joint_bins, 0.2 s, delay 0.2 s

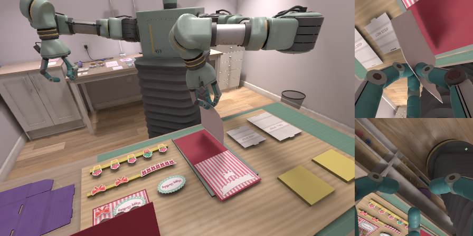R joints 105 59 -90 116 -119 122 46, 420 -299 248, 0 0 -100, -87 50 0, 44, tips 0 -30 133, 26 15 132, -25 15 132. L joints 91 48 -88 123 -130 140 -19, 353 259 178, -25 23 -94, 70 -63 -34, 2, tips 0 10 147, 7 -4 146, -7 -4 146. Torso joints 378. Base. Camera 882 365 459, -78 -34 -53, -36 93 -6

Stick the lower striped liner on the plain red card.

128 128 128 128 128 128 128 80 128 128 128 128 128 128 128 128 128 122 122 125 122 123 123 132 0 128 123 126 123 130 125 133 131 125 128 128 128 128
